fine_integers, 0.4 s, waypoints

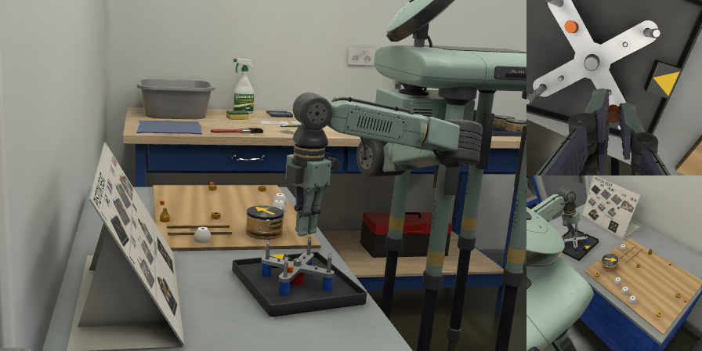R 539 386 974, 0 0 -100, 48 -88 0, 9. Base. Camera 874 1636 1415, -18 -95 -25, -98 18 5
53899,38634,97381,30416,7699,-13,895,0,0,0

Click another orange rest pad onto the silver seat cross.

53521,38955,97385,30445,7753,-81,9,20,20,0
